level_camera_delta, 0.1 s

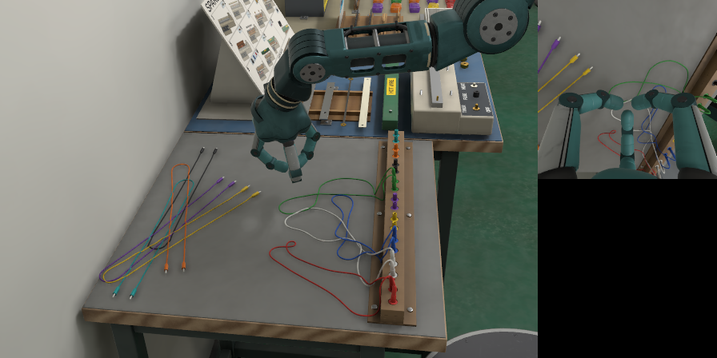R 7 612 973, 14 98 11, 93 -9 -36, 14, tips 0 -15 136, 13 8 136, -13 8 136. Base. Camera 677, -3 54 84, 100 6 0

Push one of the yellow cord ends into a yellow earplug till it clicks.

R501504507506488495501t500500500i500500500m500500500 B500500500
